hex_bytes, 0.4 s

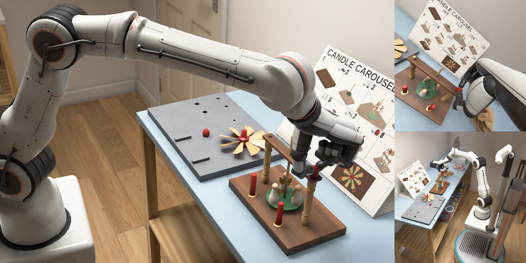R 255 619 829, 0 100 0, 86 0 50, 4, tips 24 47 155, 26 81 157, 9 65 88, -15 62 78, -32 60 71. Base. Camera 1609, 0 53 85, 100 0 0

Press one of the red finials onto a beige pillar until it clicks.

7FD7FD817800800800F617F876783B7EB89184A8008017FD7FC7F88097F68007F4800800800
